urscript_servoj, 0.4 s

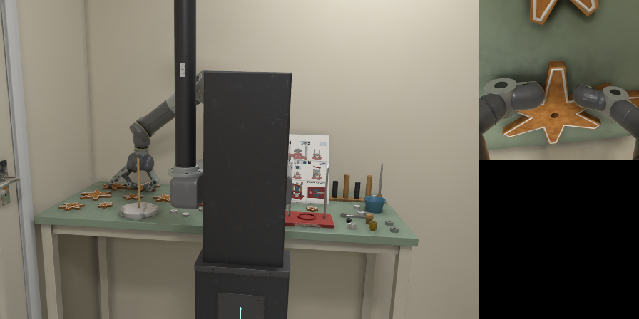R joints -27 71 35 61 -64 53 -35, 630 533 14, 23 15 -96, -2 99 15, 26, tips 0 -26 158, 30 124 157, 0 23 160, -30 124 157. Torso joints 837. Base. Camera -1032 -82 491, 98 10 -19, 11 -99 2
servoj([-0.4680, 1.2359, 0.6117, 1.0704, -1.1228, 0.9257, -0.6037])
rq_move(212)
set_thumb([0.000, -0.026, 0.158])
set_index([0.030, 0.124, 0.157])
set_middle([0.000, 0.023, 0.160])
set_ring([-0.030, 0.124, 0.157])
set_torso([0.837])
set_base([0.000, 0.000, 0.0000])

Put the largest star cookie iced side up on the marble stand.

servoj([-0.4708, 1.2467, 0.6082, 1.0642, -1.1235, 0.9189, -0.6010])
rq_move(251)
set_thumb([0.000, -0.020, 0.158])
set_index([0.030, 0.125, 0.158])
set_middle([0.000, 0.014, 0.160])
set_ring([-0.030, 0.125, 0.158])
set_base([0.000, 0.000, 0.0005])
